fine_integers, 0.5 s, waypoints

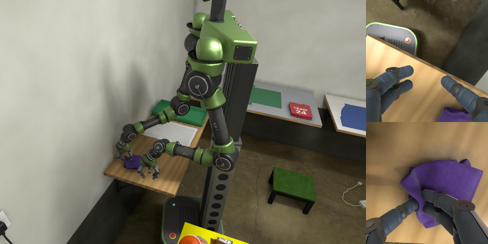R 474 -40 840, -19 -2 -98, -98 -8 19, 4, tips 0 -21 144, 12 0 145, -12 0 145. L 316 150 912, 0 0 -100, 100 9 1, 40, tips 0 29 145, 12 -28 147, -12 -28 146. Base. Camera 191 1087 1959, -4 -82 -57, -100 0 7
47393,-3977,84048,21986,-20242,-1915,372,0,-2077,14389,1151,26,14533,-1152,-17,14518,31560,15030,91167,21234,23132,85,4007,0,2930,14539,1152,-2781,14667,-1151,-2793,14633,0,0,0

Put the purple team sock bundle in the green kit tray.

47387,-3981,84027,21986,-20240,-1915,4560,0,-3172,14507,1151,3130,14664,-1152,3093,14650,31545,15031,91169,21232,23130,93,4029,0,3009,14502,1151,-2780,14673,-1151,-2862,14635,-13,-1,1
